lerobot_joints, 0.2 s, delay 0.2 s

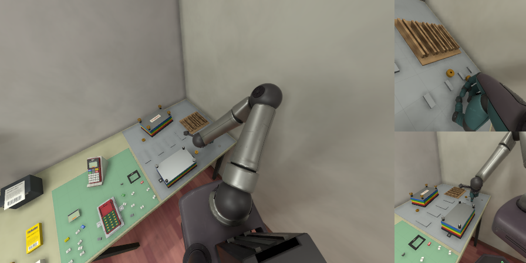R joints 40 60 46 125 57 -63 -39, 459 -56 869, 1 0 -100, 71 -70 0, 6, tips 18 32 107, 18 60 107, 6 44 65, -10 41 58, -22 41 53. Torso joints 760. Base. Camera 14 131 1638, 58 -17 -80, -28 -96 0
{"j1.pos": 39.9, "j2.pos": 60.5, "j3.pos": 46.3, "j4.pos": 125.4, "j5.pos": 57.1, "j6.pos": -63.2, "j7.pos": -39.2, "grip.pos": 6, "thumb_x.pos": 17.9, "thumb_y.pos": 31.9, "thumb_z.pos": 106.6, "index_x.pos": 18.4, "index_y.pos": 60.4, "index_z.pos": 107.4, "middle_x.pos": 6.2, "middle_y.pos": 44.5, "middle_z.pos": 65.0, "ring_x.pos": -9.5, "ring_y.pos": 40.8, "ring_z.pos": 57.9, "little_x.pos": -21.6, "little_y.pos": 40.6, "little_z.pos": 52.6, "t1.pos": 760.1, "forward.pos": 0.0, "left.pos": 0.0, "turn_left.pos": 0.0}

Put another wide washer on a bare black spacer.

{"j1.pos": 31.3, "j2.pos": 52.4, "j3.pos": 59.3, "j4.pos": 128.5, "j5.pos": 76.3, "j6.pos": -71.7, "j7.pos": -38.8, "grip.pos": 3, "thumb_x.pos": 16.9, "thumb_y.pos": 33.4, "thumb_z.pos": 105.6, "index_x.pos": 18.5, "index_y.pos": 56.9, "index_z.pos": 105.7, "middle_x.pos": 6.2, "middle_y.pos": 44.4, "middle_z.pos": 66.2, "ring_x.pos": -9.7, "ring_y.pos": 41.9, "ring_z.pos": 58.8, "little_x.pos": -21.6, "little_y.pos": 40.7, "little_z.pos": 53.5, "t1.pos": 759.8, "forward.pos": 0.0, "left.pos": 0.0, "turn_left.pos": 0.0}
